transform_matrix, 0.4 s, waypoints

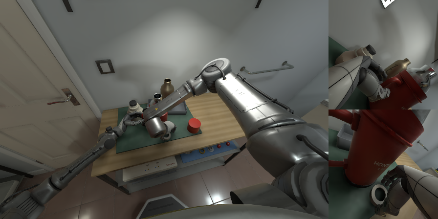R 507 -103 878, 0 0 -100, 67 -74 0, 64, tips 12 11 134, 25 92 135, 7 92 135, -11 92 131. L 601 37 965, 1 -100 0, -100 -1 0, 30, tips 15 -28 134, 25 -73 135, 7 -74 135, -11 -74 131. Base. Head -11 46. Camera 135 -15 1499, 68 -14 -72, -19 -98 0
right matrix: 0.742 0.671 -0.001 0.507 0.671 -0.742 -0.001 -0.103 -0.001 0.000 -1.000 0.878; gripper: 0.064; thumb: 0.012 0.011 0.134; index: 0.025 0.092 0.135; middle: 0.007 0.092 0.135; ring: -0.011 0.092 0.131
left matrix: 0.002 -1.000 0.007 0.601 -0.001 -0.007 -1.000 0.037 1.000 0.002 -0.001 0.965; gripper: 0.030; thumb: 0.015 -0.028 0.134; index: 0.025 -0.073 0.135; middle: 0.007 -0.074 0.135; ring: -0.011 -0.074 0.131
base: 0.000 0.000 0.000
head: -0.196 0.797

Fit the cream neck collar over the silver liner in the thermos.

right matrix: 0.741 0.671 0.000 0.507 0.671 -0.741 -0.008 -0.103 -0.006 0.006 -1.000 0.869; gripper: 0.052; thumb: 0.013 0.017 0.134; index: 0.025 0.084 0.135; middle: 0.007 0.084 0.135; ring: -0.011 0.085 0.131
left matrix: -0.001 -1.000 0.014 0.601 -0.006 -0.014 -1.000 0.037 1.000 -0.001 -0.006 0.964; gripper: 0.031; thumb: 0.014 -0.027 0.134; index: 0.025 -0.074 0.135; middle: 0.007 -0.073 0.135; ring: -0.011 -0.075 0.131
base: 0.000 0.000 0.001
head: -0.195 0.796
